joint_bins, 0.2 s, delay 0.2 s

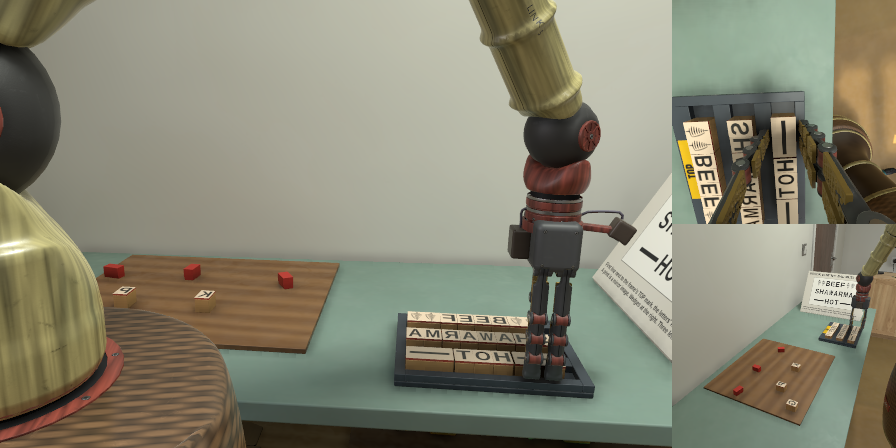R joints 68 28 33 84 0 36 -143, 257 -550 43, 0 1 -100, -96 27 0, 44. Torso joints 231. Base. Camera -392 -195 386, 96 -14 -25, -14 -99 0

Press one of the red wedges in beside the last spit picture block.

125 120 126 133 128 133 131 85 128 128 128 128
